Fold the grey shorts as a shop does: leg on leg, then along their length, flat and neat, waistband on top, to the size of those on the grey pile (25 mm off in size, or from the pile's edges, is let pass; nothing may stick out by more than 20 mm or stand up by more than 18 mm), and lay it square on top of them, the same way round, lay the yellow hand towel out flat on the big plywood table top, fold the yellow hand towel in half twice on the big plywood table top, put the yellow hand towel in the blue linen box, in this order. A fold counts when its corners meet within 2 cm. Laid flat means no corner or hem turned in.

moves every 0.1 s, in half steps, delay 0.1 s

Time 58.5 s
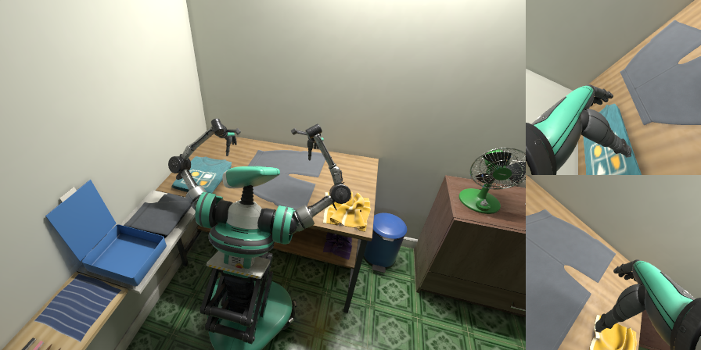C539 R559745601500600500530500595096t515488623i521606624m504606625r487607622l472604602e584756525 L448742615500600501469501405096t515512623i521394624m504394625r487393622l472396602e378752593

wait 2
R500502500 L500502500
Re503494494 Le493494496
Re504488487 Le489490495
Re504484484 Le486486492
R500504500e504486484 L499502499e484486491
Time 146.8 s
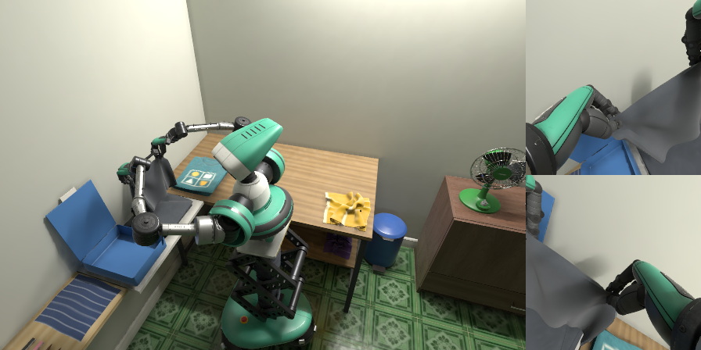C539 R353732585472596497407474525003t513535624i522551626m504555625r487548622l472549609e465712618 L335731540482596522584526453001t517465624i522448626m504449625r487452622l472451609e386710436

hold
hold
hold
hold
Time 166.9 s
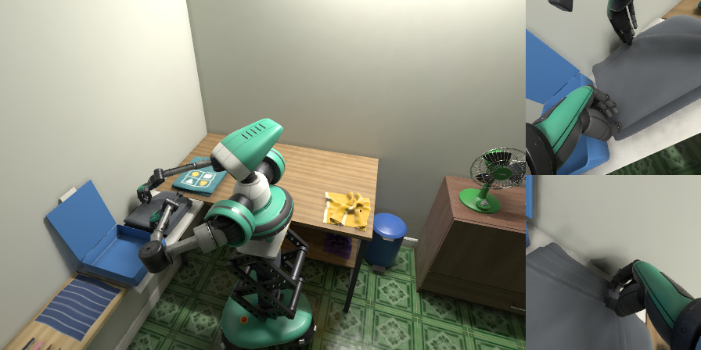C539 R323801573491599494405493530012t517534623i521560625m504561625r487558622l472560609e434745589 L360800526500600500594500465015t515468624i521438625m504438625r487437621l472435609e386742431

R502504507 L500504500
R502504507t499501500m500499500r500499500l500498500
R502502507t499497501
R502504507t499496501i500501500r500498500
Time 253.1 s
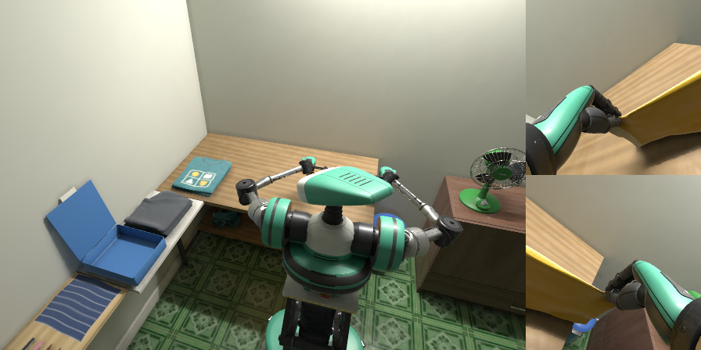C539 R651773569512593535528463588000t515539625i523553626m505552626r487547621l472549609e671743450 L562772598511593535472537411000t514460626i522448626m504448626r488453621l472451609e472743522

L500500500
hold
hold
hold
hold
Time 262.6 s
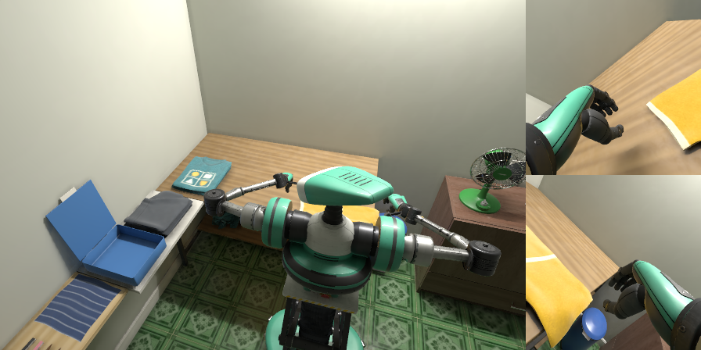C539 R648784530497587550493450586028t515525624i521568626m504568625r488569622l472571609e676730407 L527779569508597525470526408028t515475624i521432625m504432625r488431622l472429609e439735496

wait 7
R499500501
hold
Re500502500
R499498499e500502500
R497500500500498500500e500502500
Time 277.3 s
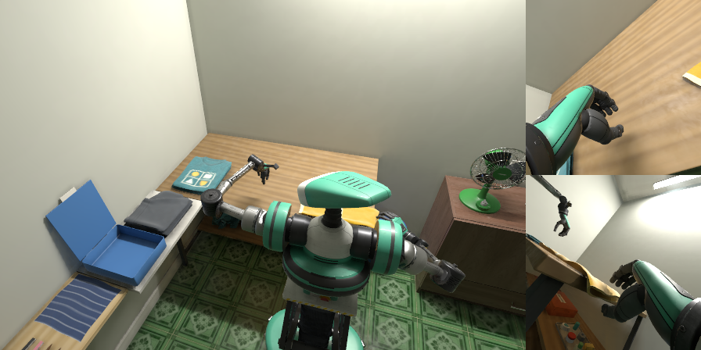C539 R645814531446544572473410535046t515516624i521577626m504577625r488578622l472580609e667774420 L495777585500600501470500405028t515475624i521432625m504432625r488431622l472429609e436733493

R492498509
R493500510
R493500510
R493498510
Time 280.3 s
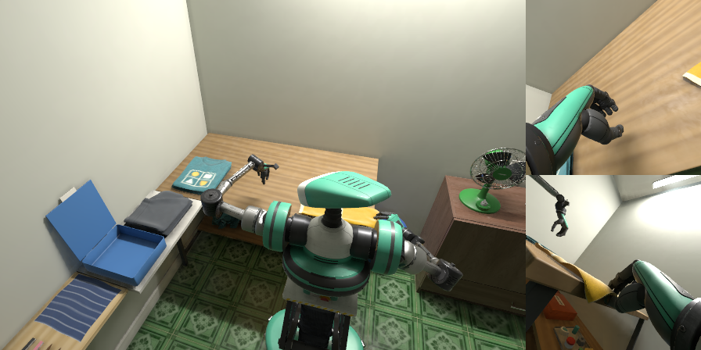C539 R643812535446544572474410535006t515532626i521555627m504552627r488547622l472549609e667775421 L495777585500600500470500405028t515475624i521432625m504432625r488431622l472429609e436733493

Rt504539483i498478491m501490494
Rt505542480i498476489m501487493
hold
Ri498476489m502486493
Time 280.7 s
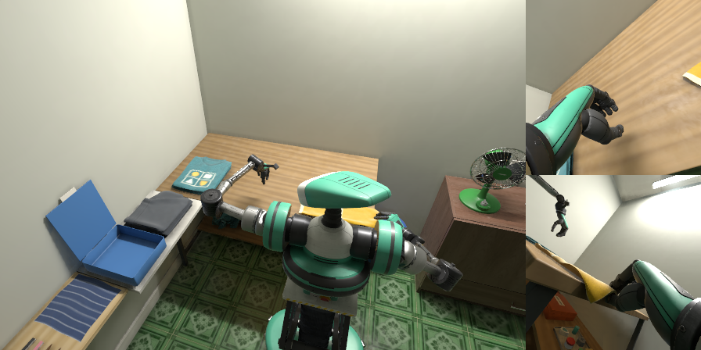C539 R643812535446543572474410535003t514536626i521554627m502553627r488547622l472549609e667775421 L495777585500600501470500405028t515475624i521432625m504432625r488431622l472429609e436733493

Rt505541480
R499498499500500497500i497475489e493490504 Le501484499
R497492500498500496500
R494484500498500493500t505541479
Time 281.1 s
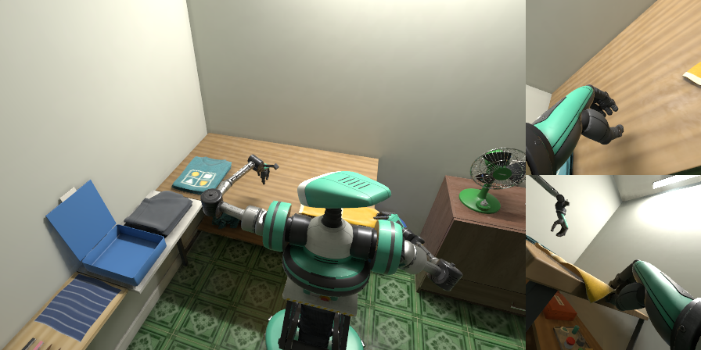C539 R643812535446544572473410535002t514536626i522554627m501553627r488547622l472549609e666773422 L495776585500600501470501405028t515475624i521432625m504432625r488431622l472429609e436731493

R490482502495500490500m504485492
R489466506495500487500
R485460505495498485500
R482456505495498482500
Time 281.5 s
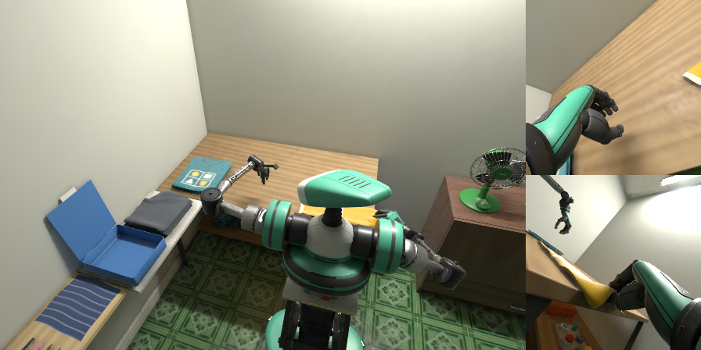C539 R640807536450550570466414538002t515536626i522553626m505554628r488547622l472549609e669768419 L495777585500600500470500405028t515475624i521432625m504432625r488431622l472429609e436731493

R480454506495500482500i497476489
R480454506494500483500
R478454506495500485500
R476454508495500485500
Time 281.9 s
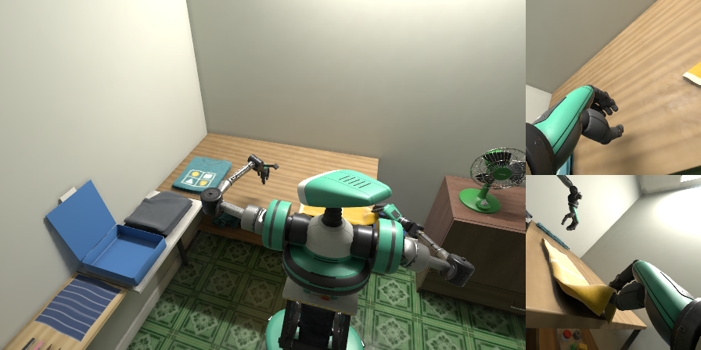C539 R637798537457559568455420541002t516536626i521553626m506554628r488547622l472549609e673760418 L495777585500600500470500405028t515475624i521432625m504432625r488431622l472429609e436731493

R476456508495500485500
R476456508495500485500
R473458508494500486500t504542479
R473458508494500486500
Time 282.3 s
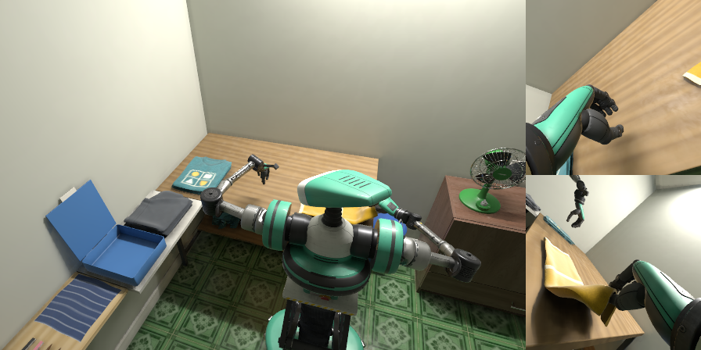C539 R631789538464566566446428543002t516536626i521553626m506554627r488547622l472549609e676753418 L495777585500600500470500405028t515475624i521432625m504432625r488431622l472429609e436731493

R472460509495500485500
R472464509495500485500
R469466509495500485500
R468468511494500483500
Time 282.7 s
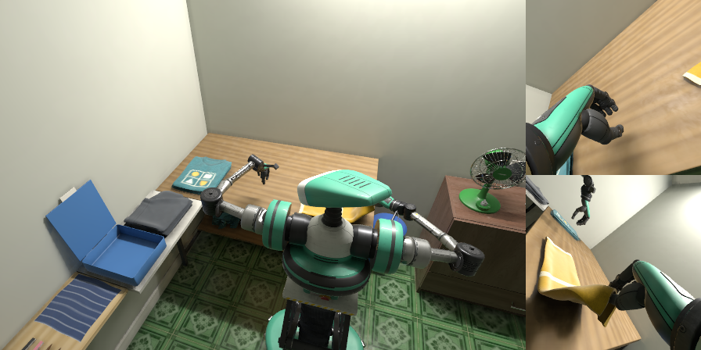C539 R625782540472572563439436546002t516536626i521553626m506553627r488547622l472549609e677746421 L495777585500600500470500405028t515475624i521432625m504432625r488431622l472429609e436731493

R466468512494500483500
R464468512495498482500
R459468514494498480500
R457470514494500480500
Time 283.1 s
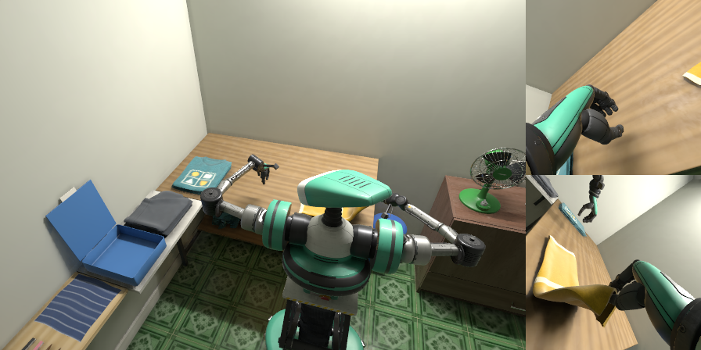C539 R618776543481578560430447548002t516536626i521553626m506553627r488547622l472549609e678739428 L495777585500600501470500405028t515475624i521432625m504432625r488431622l472429609e436731493

R457472514494500480500
R455474515494500480500
R455476515492500479500
R455478515492500479500e489478558
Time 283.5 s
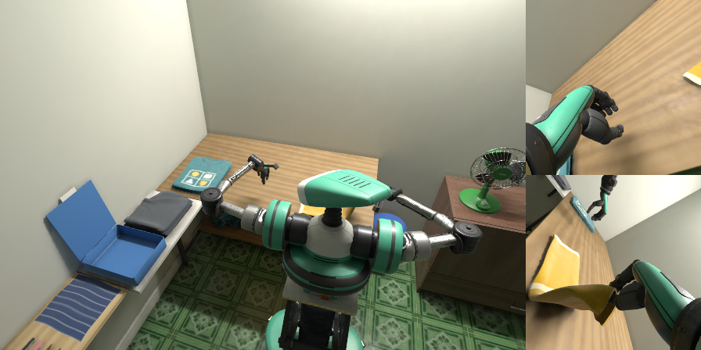C539 R610771545492582557424458550002t516536626i521553626m506553627r488547622l472549609e678735435 L495777585500600501470500405028t515475624i521432625m504432625r488431622l472429609e436731493

R457480517494500480500e487478557
R457484517494500480500e485488557
R457488514494498480500e480510559
R459496511494498480500e476530560
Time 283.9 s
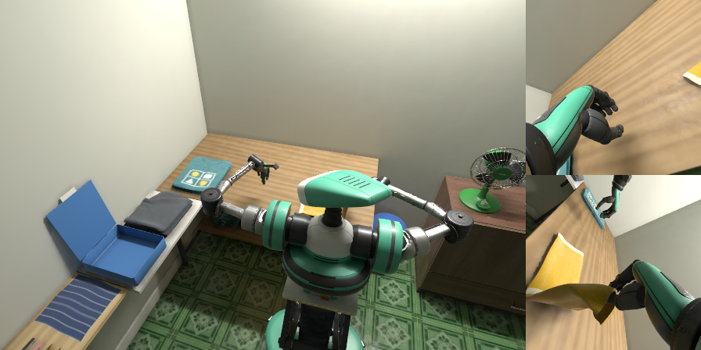C539 R600767549506585552418475551002t516536626i521553626m506553627r488547622l472549609e674732451 L495776585500600501470501405028t515475624i521432625m504432625r488431622l472429609e436732493

R462500511494500480500e473534557
R462502514494500480500e470526557
R462506514494498480500e468516557
R462514511495498479500e466512556
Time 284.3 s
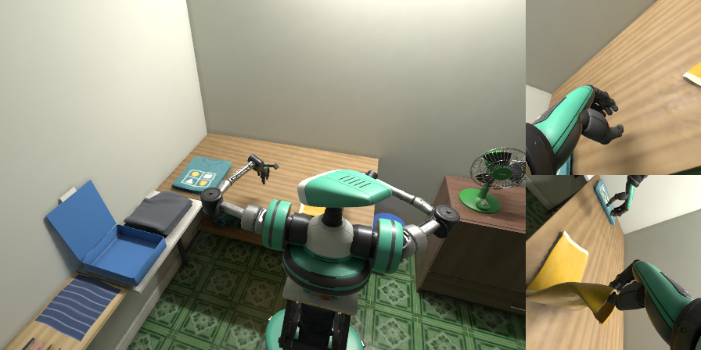C539 R592767551518586548415489551002t516536626i521553626m506553627r488547622l472549609e667738463 L495777585500600501470501405028t515475624i521432625m504432625r488431622l472429609e436731493

R464512512495498479500e463508553
R464516512495500479500e460504551
R464520512494500480500e459500549
R465526511494498480500
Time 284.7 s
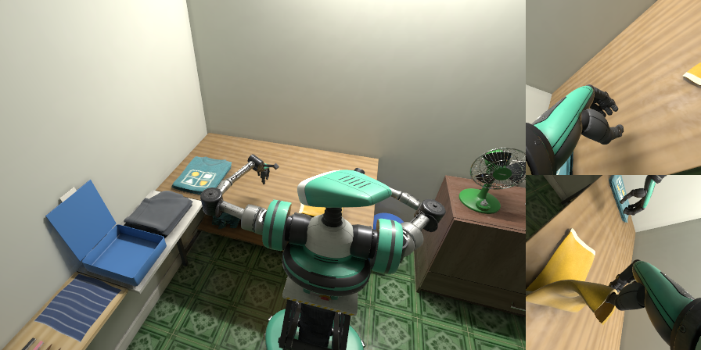C539 R585771554531584545414504551002t517536626i521553626m506552627r488547622l472549609e659739474 L495776585500600501470501405028t515475624i521432625m504432625r488431622l472429609e436731493

R465530511495498479500
R466532512495498479500e453516541
R468534511494498480500e450526538
R469536509494498480500
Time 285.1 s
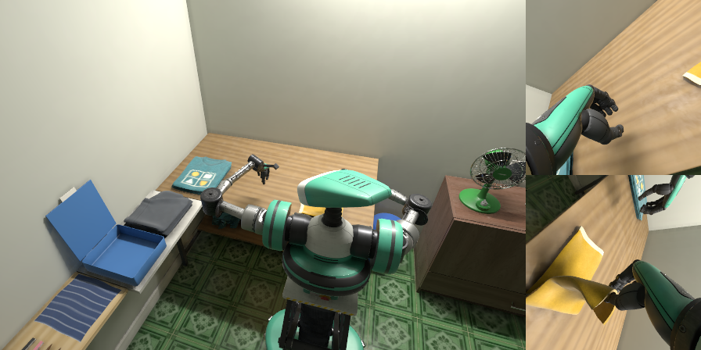C539 R578777556542580542415519549002t517536626i521552626m506552627r488547622l472549609e649742482 L495777585500600501470500405028t515475624i521432625m504432625r488431622l472429609e436732493

R472534506495500482500
R478528506497500486500
R485520505497500492500
R492514503497498494500
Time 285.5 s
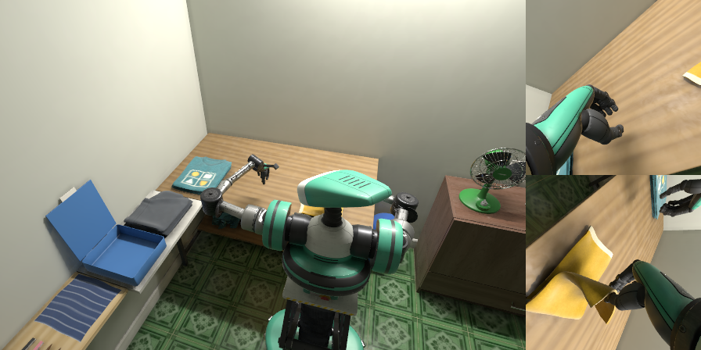C539 R573784558552576539418531548002t517536626i521552626m506552627r488547622l472549609e642742487 L495777585500600500470500405028t515475624i521432625m504432625r488431622l472429609e436732493

R496506499500498497500
hold
hold
R500500500
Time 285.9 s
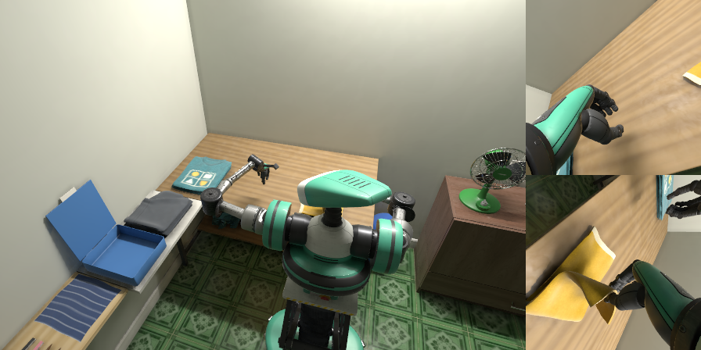C539 R572785558553575540418532547002t517536626i521552626m506552627r488547622l472549609e641743488 L495777585500600500470500405028t515475624i521432625m504432625r488431622l472429609e436732493

hold
hold
R500496500
R500492500
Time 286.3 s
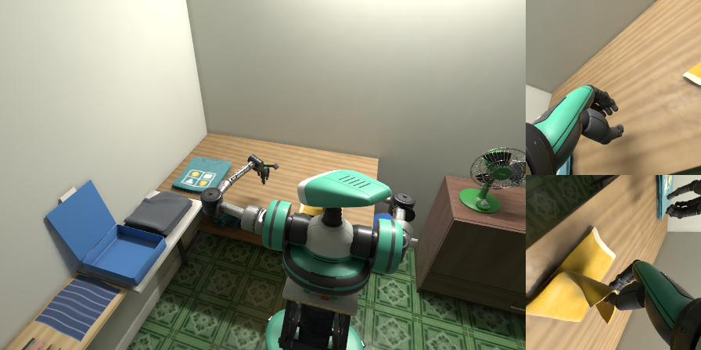C539 R572785558552575540418532547002t517536626i521552626m506552627r488547622l472549609e641743488 L495777585500600500470500405028t515475624i521432625m504432625r488431622l472429609e436732493

R500488500500500503500
R497484500
R497480500502502504500
R497474500502502504500
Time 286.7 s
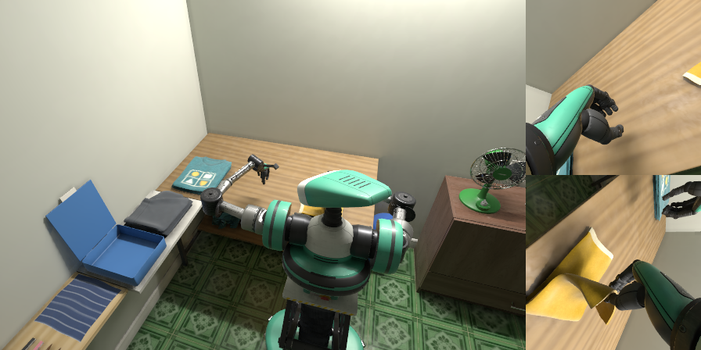C539 R572782558551576540417530548002t517536626i521552626m506552627r488547622l472549609e641742488 L495777585500600500470500405028t515475624i521432625m504432625r488431622l472429609e436732493

R499472501502500504500
R497472500502500504500
R497474500502500504500
R497478500502500504500
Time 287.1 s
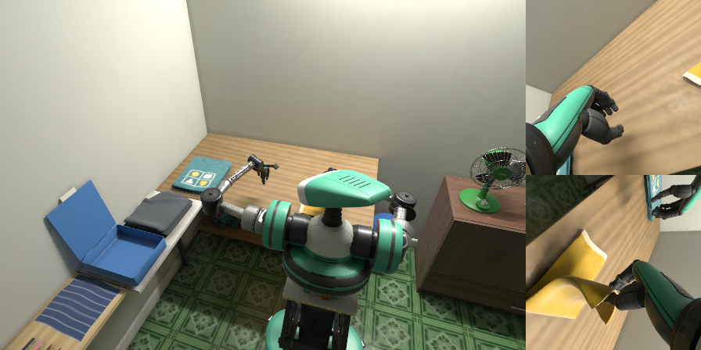C539 R571776558548578540417527548002t517536626i521552626m506552627r488547622l472549609e642740487 L495777585500600500470500405028t515475624i521432625m504432625r488431622l472429609e436732493

R497482500502500504500
R499486499
R500492500
hold
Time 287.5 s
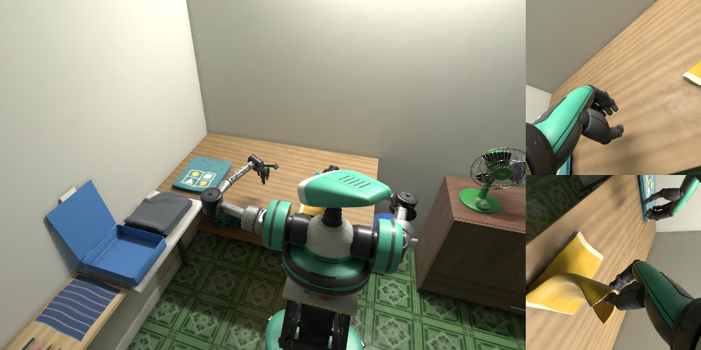C539 R571774558547578541416525548002t517536626i521552626m506552627r488547622l472549609e642740487 L495777585500600500470500405028t515475624i521432625m504432625r488431622l472429609e436732493

hold
hold
hold
hold
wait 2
